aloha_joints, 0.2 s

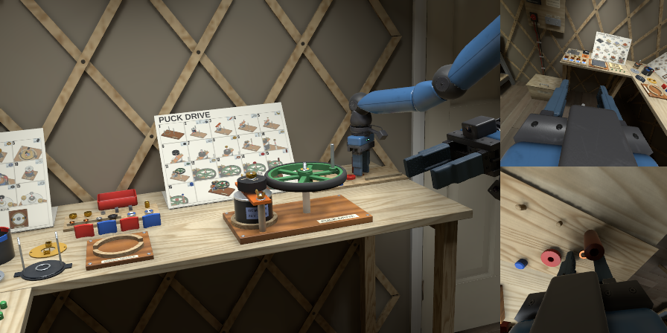R joints 41 41 41 0 -82 -8, 515 -590 26, 0 0 -100, -55 -84 0, 35. L joints 25 -17 137 0 -42 0, 482 403 307, 89 41 -20, 42 -91 0, 56. Torso joints 758. Base. Camera 618 1168 531, 15 -95 -26, -99 -13 -7
[0.437, -0.291, 2.389, 0.002, -0.728, -0.005, 0.60, 0.712, 0.712, 0.715, 0.003, -1.428, -0.131, 0.37, 0.758, 0.000, 0.000, 0.000]

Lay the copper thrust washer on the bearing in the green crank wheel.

[0.437, -0.291, 2.389, 0.002, -0.728, -0.005, 0.60, 0.713, 0.718, 0.694, 0.003, -1.412, -0.132, 0.37, 0.758, 0.000, 0.000, 0.000]
